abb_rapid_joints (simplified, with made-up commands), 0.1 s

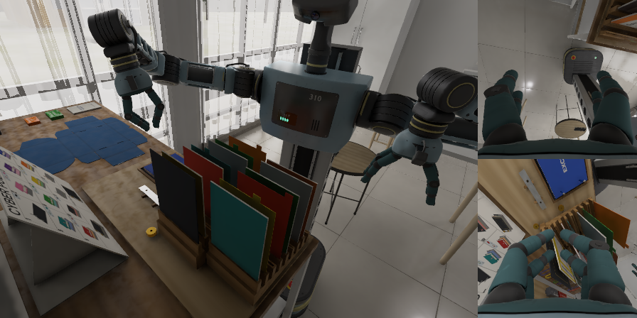R joints 98 57 -68 85 -70 113 75, 471 -284 294, -6 29 -96, -79 57 22, 7, tips 19 -12 131, 19 12 131, -19 12 131, -19 -12 131. L joints 130 91 -96 141 -63 111 -35, 273 298 234, 0 0 -100, 0 -100 0, 112, tips 19 66 131, 19 -66 131, -19 -66 131, -19 66 131. Torso joints 633. Base. Camera 854 209 576, -72 -42 -55, -53 85 5
T_ROB_R: MoveAbsJ [98.1,57.1,-67.7,85.2,-70.1,113.1,74.5], v10, fine, tool0;
T_ROB_R: g_MoveTo 7.4;
T_ROB_R: Set_thumb [18.7,-11.8,131.3];
T_ROB_R: Set_index [18.6,11.8,130.7];
T_ROB_R: Set_middle [-18.6,12.3,131.2];
T_ROB_R: Set_ring [-18.6,-11.8,130.9];
T_ROB_L: MoveAbsJ [129.6,91.3,-96.1,140.8,-63.3,111.2,-35.4], v10, fine, tool0;
T_ROB_L: g_MoveTo 111.7;
T_ROB_L: Set_thumb [18.6,66.1,131.0];
T_ROB_L: Set_index [18.6,-66.1,131.0];
T_ROB_L: Set_middle [-18.6,-66.1,131.0];
T_ROB_L: Set_ring [-18.6,66.1,131.0];
Set_torso [633.2];
Set_base [0.0,0.0,0.0];

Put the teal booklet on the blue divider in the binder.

T_ROB_R: MoveAbsJ [109.7,44.9,-77.8,78.9,-71.7,112.3,68.8], v500, fine, tool0;
T_ROB_R: g_MoveTo 7.2;
T_ROB_R: Set_thumb [18.7,-11.3,131.3];
T_ROB_R: Set_index [18.6,11.9,130.6];
T_ROB_R: Set_middle [-18.6,12.0,131.6];
T_ROB_R: Set_ring [-18.6,-11.9,131.0];
T_ROB_L: MoveAbsJ [129.8,91.3,-95.9,140.7,-63.1,111.3,-35.4], v10, fine, tool0;
Set_torso [631.7];
Set_base [0.1,0.1,0.0];
